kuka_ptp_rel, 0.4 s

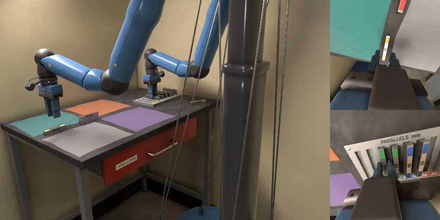R joints 3 15 90 0 -105 -3, 522 -235 832, 0 0 -100, 1 -100 0, 17. L joints 16 21 89 0 -110 -103, 538 346 877, 0 0 -100, -100 -5 0, 30. Torso joints 688. Base. Camera -507 885 1210, 62 -73 -29, -77 -64 -3

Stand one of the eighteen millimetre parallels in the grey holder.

R: PTP_REL {A1 0.74, A2 -1.78, A3 5.84, A4 -0.24, A5 -4.11, A6 -5.19}
R: GRIP(26.5)
L: PTP_REL {A1 -0.01, A2 -0.03, A3 0.08, A4 0.00, A5 -0.04, A6 0.01}
